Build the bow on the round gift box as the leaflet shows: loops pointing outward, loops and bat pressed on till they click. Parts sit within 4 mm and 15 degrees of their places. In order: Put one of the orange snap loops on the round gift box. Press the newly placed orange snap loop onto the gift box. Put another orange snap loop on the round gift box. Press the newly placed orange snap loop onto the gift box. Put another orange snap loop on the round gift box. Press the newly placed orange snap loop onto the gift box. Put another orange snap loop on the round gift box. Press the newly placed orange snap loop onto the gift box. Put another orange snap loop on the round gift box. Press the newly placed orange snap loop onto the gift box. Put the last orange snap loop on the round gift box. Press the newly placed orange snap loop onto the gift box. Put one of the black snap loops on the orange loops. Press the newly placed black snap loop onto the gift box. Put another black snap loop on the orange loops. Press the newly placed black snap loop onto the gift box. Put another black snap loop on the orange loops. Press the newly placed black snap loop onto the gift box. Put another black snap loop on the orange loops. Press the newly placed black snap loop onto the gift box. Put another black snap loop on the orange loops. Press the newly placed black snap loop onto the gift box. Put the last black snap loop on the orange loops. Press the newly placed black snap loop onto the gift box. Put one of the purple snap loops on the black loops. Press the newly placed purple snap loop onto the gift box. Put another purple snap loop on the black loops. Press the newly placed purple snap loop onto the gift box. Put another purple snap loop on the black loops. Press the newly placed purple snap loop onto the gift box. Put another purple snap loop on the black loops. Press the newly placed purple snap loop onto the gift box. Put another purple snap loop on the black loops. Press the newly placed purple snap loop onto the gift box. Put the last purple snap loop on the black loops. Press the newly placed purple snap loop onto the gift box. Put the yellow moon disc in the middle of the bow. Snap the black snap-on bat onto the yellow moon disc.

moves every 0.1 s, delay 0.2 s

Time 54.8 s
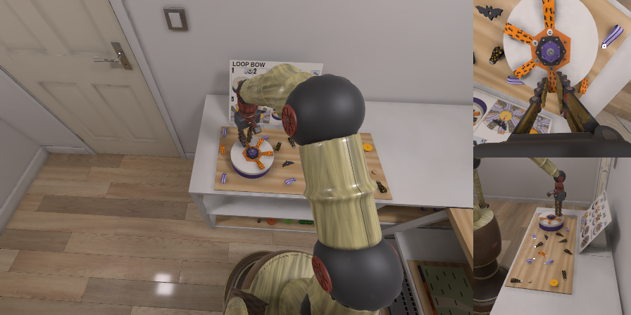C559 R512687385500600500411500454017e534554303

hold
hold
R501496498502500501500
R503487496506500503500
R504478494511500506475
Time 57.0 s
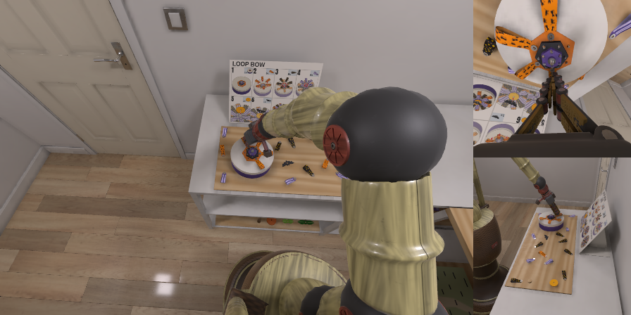C559 R514685382479589540411500454000e542545285

R502514493
R502515492
hold
hold
hold
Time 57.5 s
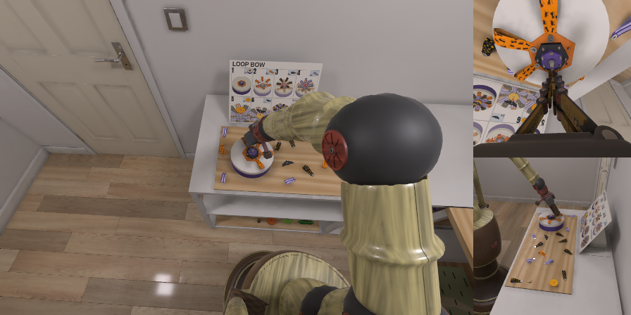C559 R514686383479588542411500454000e542546285

R501505496498500499532
R500495499
R497480500
R494465500499500500500
R485460498496503500500
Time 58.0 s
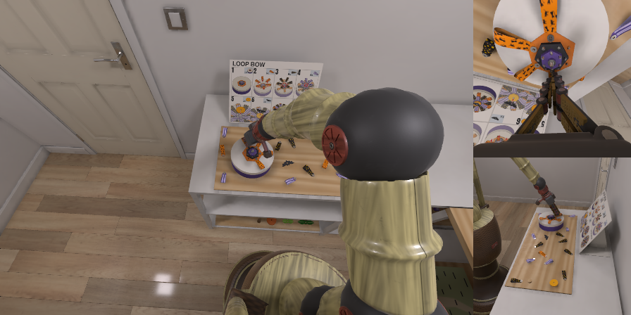C559 R514683382480589540411500454001e542543284

R478467499491506499500
R468477502487508497500
R459486504485509496500
R455500503485510495500
R457517502485510495500
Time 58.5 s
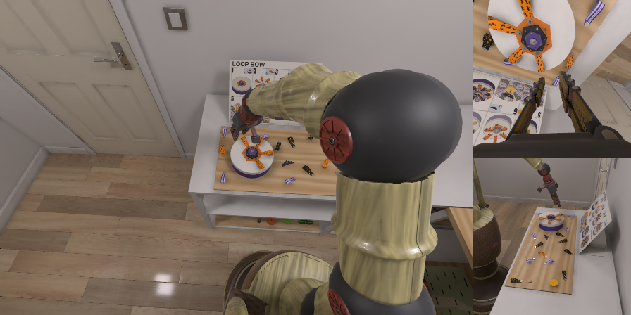C559 R503669383485594529407497462032e538537283

R467533500485511495500
R478543500486511495500
R489545499489509496500
R495541498493506497500
R499530498497503499500
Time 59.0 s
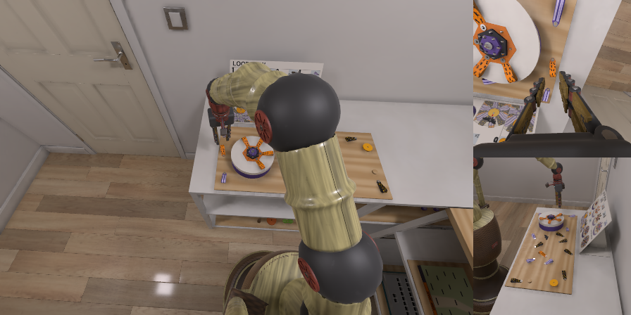C559 R486683384498600505402499481032e524551299

R501521498
R501511499
hold
R500499499
hold
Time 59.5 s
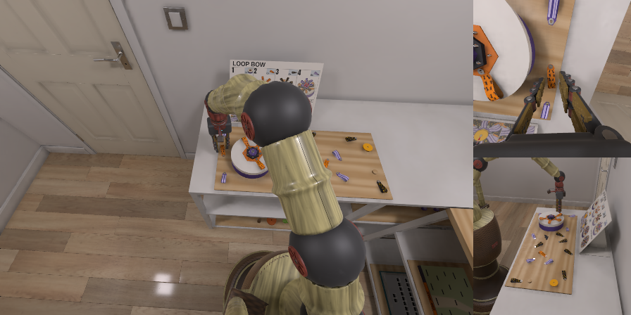C559 R485697383500600500401500485032e519561307

hold
R501503499
R502509500
R503513499
R502511499
R501505499
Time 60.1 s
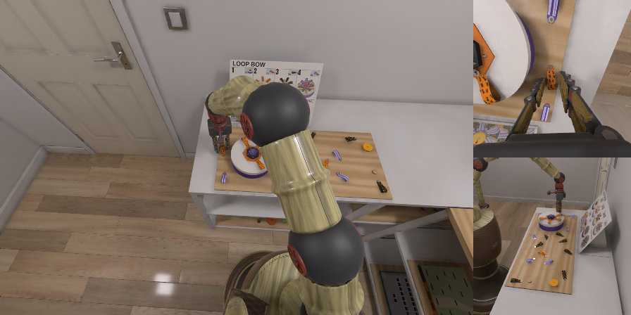C559 R486700384500600500401500485032e519563309

hold
R500498499500499500481
hold
R501499498500500500500
hold
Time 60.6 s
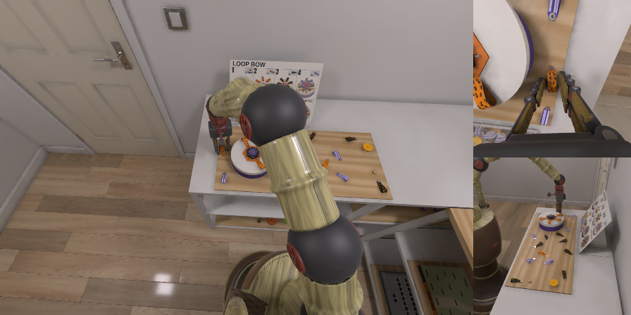C559 R486702384500600500401500484032e518564310

hold
hold
R500498499
hold
R500498499500500500492
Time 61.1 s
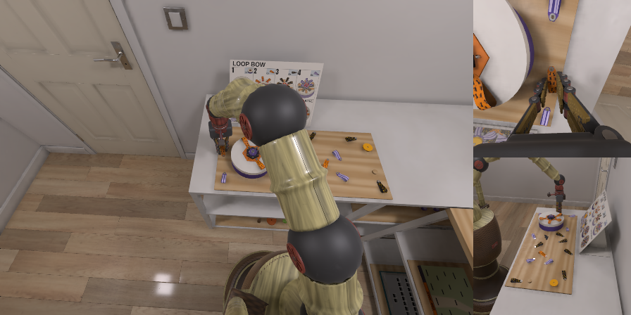C559 R486702383500600500401500484018e519564310

hold
hold
R501498499
hold
hold
R501496499500500500504
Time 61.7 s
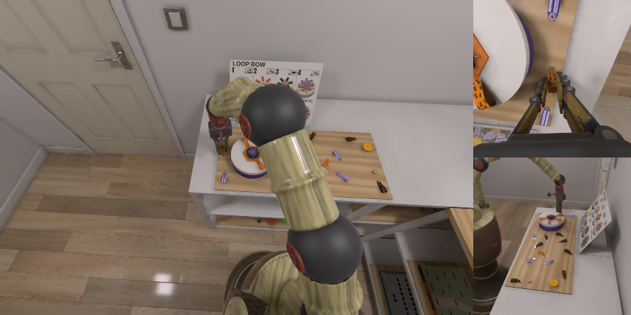C559 R486702384500600500401500484017e518564310

R501487499
R501474498
R502460497
R504452496500498500500
R506452495500489500500
R509458493500478500500
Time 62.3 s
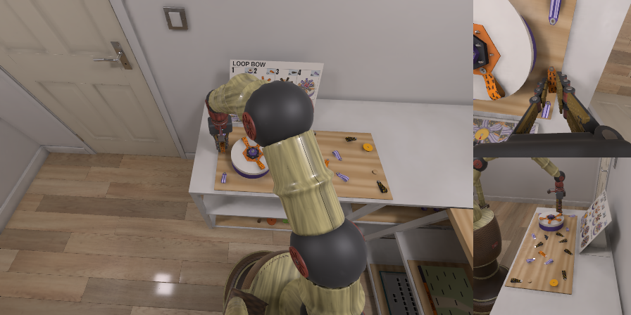C559 R486691383500600500401500484017e521556304

R513467491499468499500
R516473489499462499500
R519480487500459500500
R523488484500458500500
R525498483500457499500
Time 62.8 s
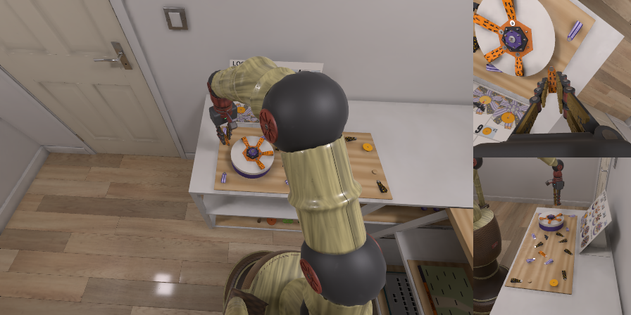C559 R491675380500600500416500445017e526549297

R523507484500458499500
R518514487500460499500
R513518491500465500500
R508520494500477500500
R505520496
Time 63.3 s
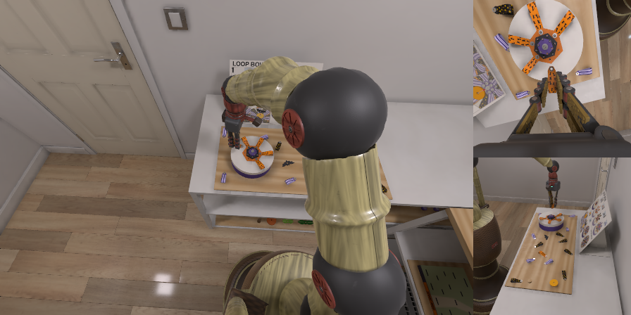C559 R502675373500600500475500403017e531544292

R502513497
R501506498
hold
hold
hold
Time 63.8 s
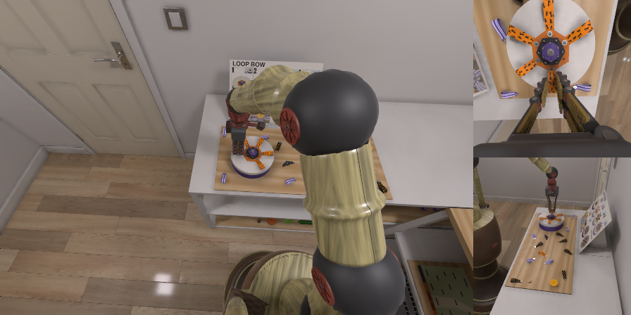C559 R504684371500600500495500400017e531546295

R501501499
R501505499
R501507499
R501507499500500500510
R501504498500500500508
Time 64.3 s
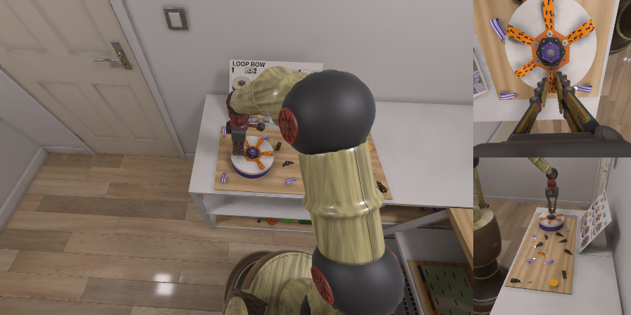C559 R504686372500600500495500400017e531547296

hold
hold
hold
R500499499
R500496498
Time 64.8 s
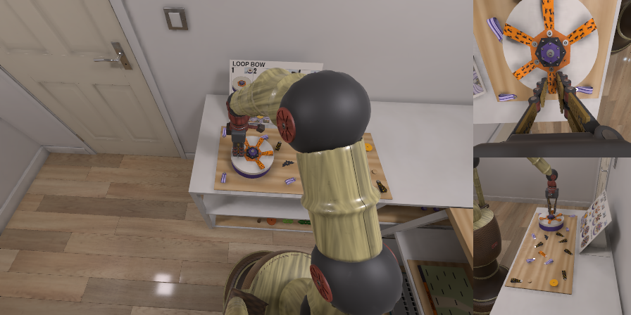C559 R504688372500600500495500400025e530548297

R502488499501500506500
R505479500501500513475
R507478500501500518500
R507486499501500520500
R505495498501500520500
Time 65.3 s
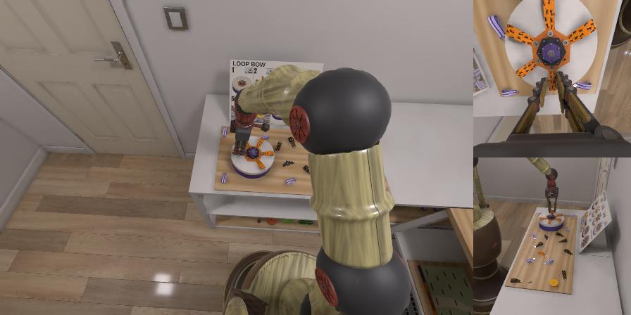C559 R506682372485599501495500400015e537545294

R504501499501499519500
R504505499501499516500
R504506499501500512500
R502503499501501507500
hold
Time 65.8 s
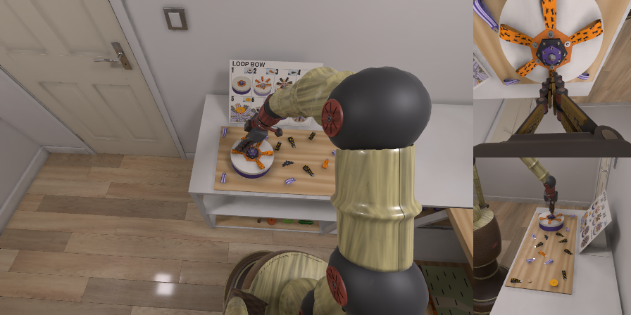C559 R507683372457590502495500400000e545546295

hold
hold
R501502499
R501505498
R501506498
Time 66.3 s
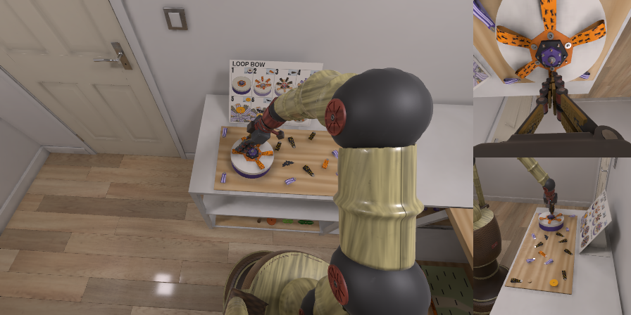C559 R507683372455589503495500400000e546547296

R500504497
R501508495
R501513494
R501513494499499500500
R501513494
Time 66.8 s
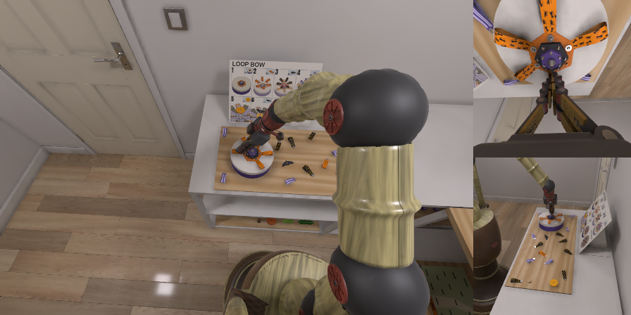C559 R507685372455589504494501400000e546548297

hold
hold
R501504497499500500532
R500495499
R502480499
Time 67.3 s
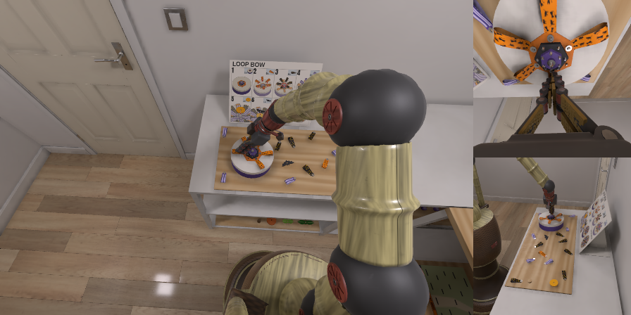C559 R507686373454589503495501400000e546548298

R507465498500499499500
R520460496503495497500
R533468495505489494500
R546481496505486493500
R553493497505485492500
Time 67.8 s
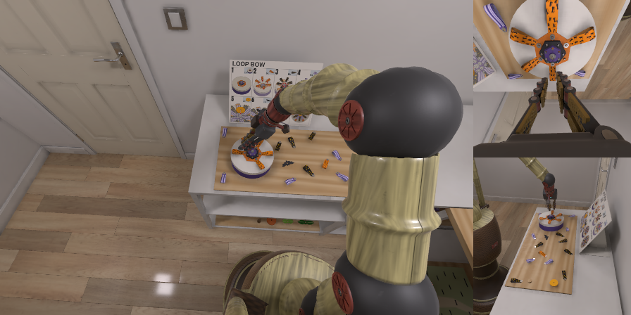C559 R515672371458591503502504400028e549541289

R557503497505485492500
R556507496505484492500
R556509495505484492500
R555511495505484491500
R555514495504484491500
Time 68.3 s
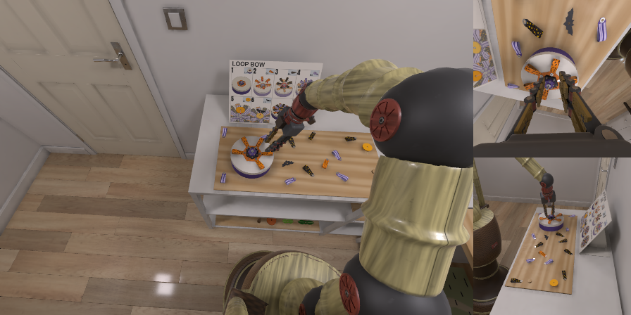C559 R539673370468595501527511404032e555540287

R555516496504484491500
R555517496503484492500
R555517495503484492500
R554518495502484491500
R554519496502484491500e518511514
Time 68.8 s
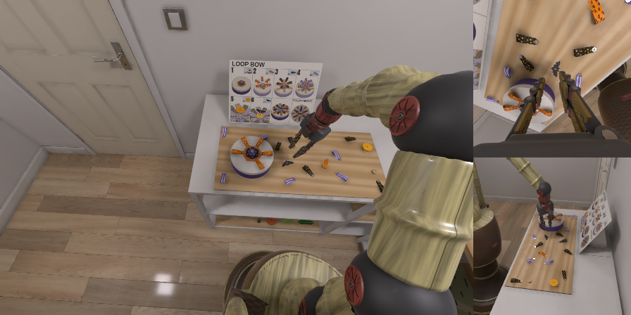C559 R569681368482598501557511418032e565544290

R553521496502483491500e519512515
R552521496501483492500e519514515
R546520495501485492500e518515513
R539517496501488493500e515514512
R527514497500491495500e511512511
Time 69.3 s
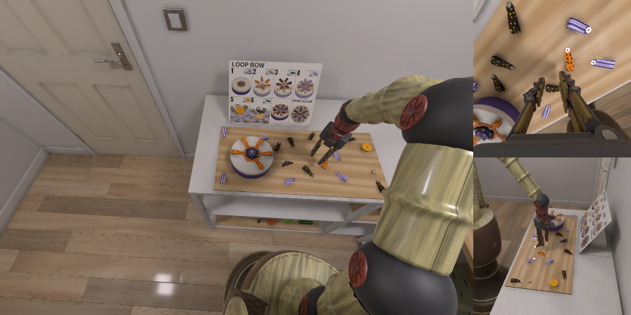C559 R593691367493600500577505436032e572548294

R516511498500494496500e508511510
R508507499e504508507
Re502505505
hold
hold
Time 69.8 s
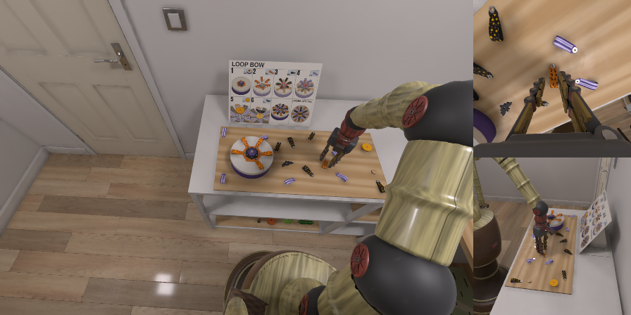C559 R603697366500600500584500446032e577552297

R502505498500499500500
R503511497
R502513497500499500500
R501509499
R500505499
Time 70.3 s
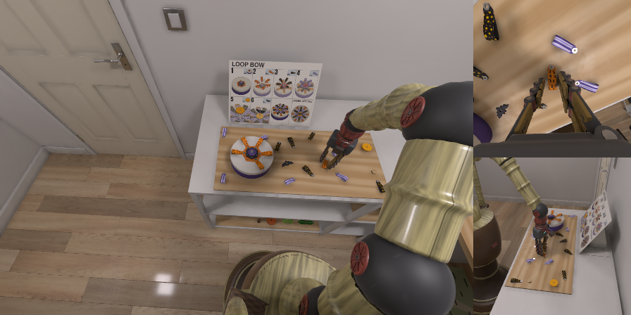C559 R603701366500600500584500446032e577553298

hold
hold
R500498499500500500481
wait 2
R501498499
hold
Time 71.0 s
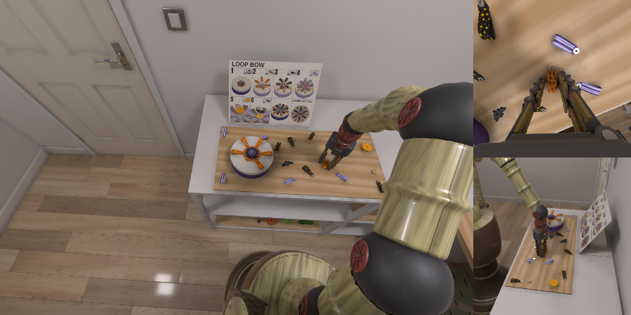C559 R603703366500600500585500447032e578555300

hold
hold
hold
hold
R500499499500500500492
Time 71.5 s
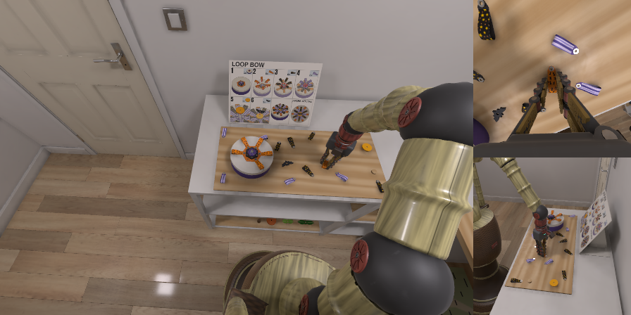C559 R603703366500600500585500447018e578555300

hold
hold
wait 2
R500498499500500500504
hold
hold
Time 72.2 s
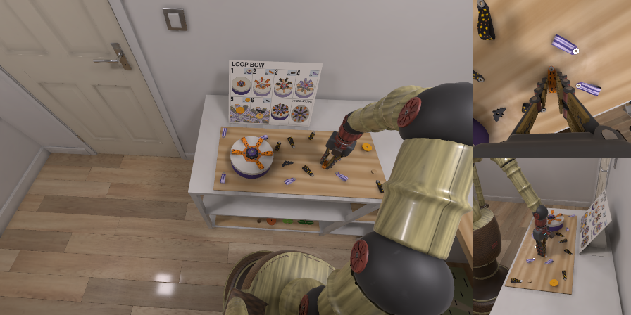C559 R603703366500600500585500447017e578555300

hold
R499487498
R496476498
R485465498
R472463496
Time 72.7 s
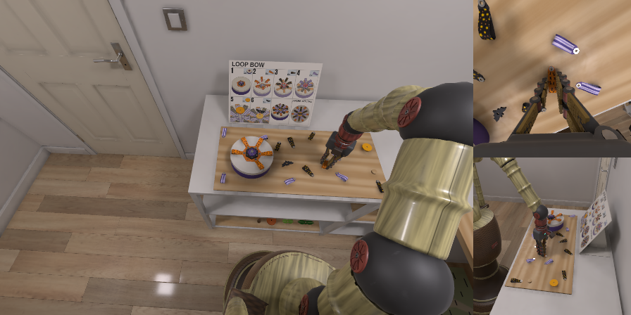C559 R603702365500600499585500447017e577554299

R460464496
R454469495
R450474495500500501500
R448477495
R447479495
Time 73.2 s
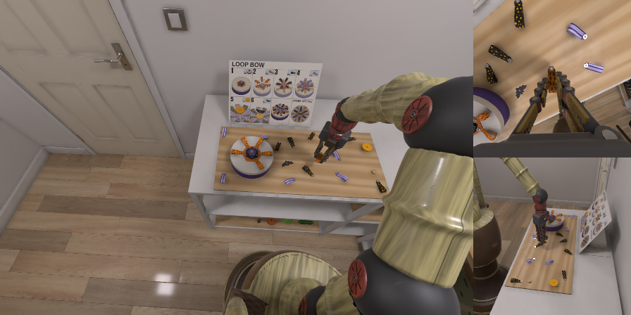C559 R588685364501600500585499447017e567544289

R447482494
R446484494
R445486494
R444487495
R444489494500501501500
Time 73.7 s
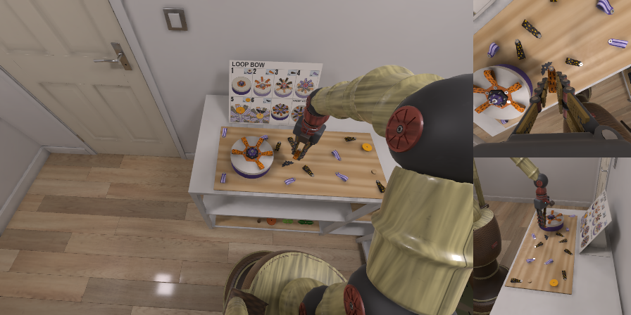C559 R561675362501600500585499447017e555538281

R444491494
R444494494
R444500495
R445507495
R453517496
